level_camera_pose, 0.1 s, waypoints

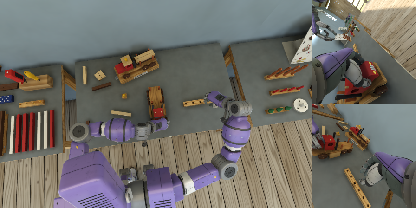R 291 944 244, 0 100 0, -61 0 79, 15, tips 15 32 125, 24 62 126, 6 61 125, -10 41 66. L 21 1064 150, -5 94 34, -99 0 -15, 47, tips 15 -14 124, 24 -76 125, 6 -76 125, -10 -42 56. Base. Camera 1181, 0 97 25, 100 0 0
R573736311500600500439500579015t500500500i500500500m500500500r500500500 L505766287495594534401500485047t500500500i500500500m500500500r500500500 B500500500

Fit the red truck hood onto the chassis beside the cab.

R573736311500600500440500580016t500500499 L505767288496594534401500487033t501477496i499511498m500512497r500500501
